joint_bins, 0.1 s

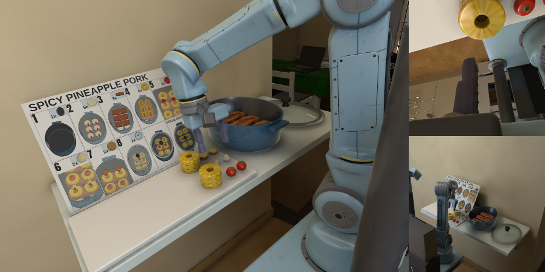R joints -14 0 17 116 -19 87 8, 323 180 128, -18 1 -98, -9 -100 1, 58. Torso joints 355. Camera -124 479 432, 73 -50 -46, -61 -79 -11

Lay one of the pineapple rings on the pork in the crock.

126 129 130 127 127 128 128 205 128
